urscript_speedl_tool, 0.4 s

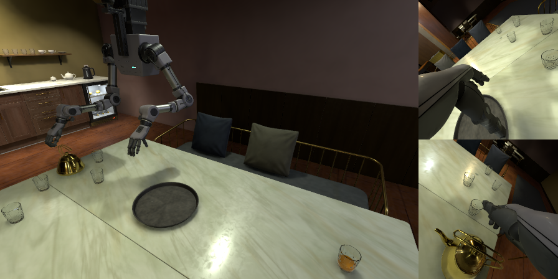R -944 591 1217, 11 99 5, -52 10 -85, 0, tips 64 96 80, 24 80 105, 5 84 111, -14 78 106, -33 69 91. L -392 536 1053, 0 100 0, 53 0 85, 96, tips 15 12 123, 26 -105 124, 5 -106 125, -16 -106 122, -40 -102 103. Base. Camera 792, 0 41 91, 100 -1 0

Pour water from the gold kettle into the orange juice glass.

speedl(in_tool([0.004, -0.012, 0.086, 0.00, 0.00, 0.00]), a=5) # right
rq_move(255) # right
set_thumb([0.000, 0.000, 0.000]) # right
set_index([0.000, 0.000, 0.000]) # right
set_middle([0.000, 0.000, 0.000]) # right
set_ring([0.000, 0.000, 0.000]) # right
set_little([0.000, 0.000, 0.000]) # right
speedl(in_tool([0.000, 0.000, 0.000, 0.00, 0.00, 0.00]), a=5) # left
rq_move(0) # left
set_thumb([0.000, 0.000, 0.000]) # left
set_index([0.000, 0.000, 0.000]) # left
set_middle([0.000, 0.000, 0.000]) # left
set_ring([0.000, 0.000, 0.000]) # left
set_little([0.000, 0.000, 0.000]) # left
set_base([0.000, 0.000, 0.000])
